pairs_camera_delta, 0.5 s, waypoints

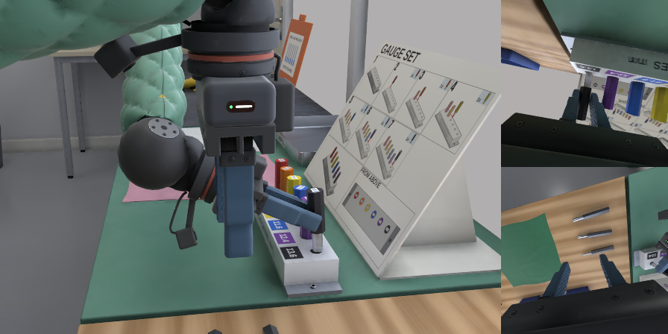R -14 45 443, 0 95 31, -14 -31 94, 55. L 74 62 701, 92 38 11, 0 -30 95, 20. Base. Camera 362, 0 -95 -31

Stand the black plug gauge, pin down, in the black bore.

R: position x=+0 y=+0 z=+0 | L: position x=+6 y=+1 z=+5 rotation rx=+0.4 ry=-0.3 rz=+0.0 grip=-20 | base forward=+0 left=+0 turn_left=+0.0
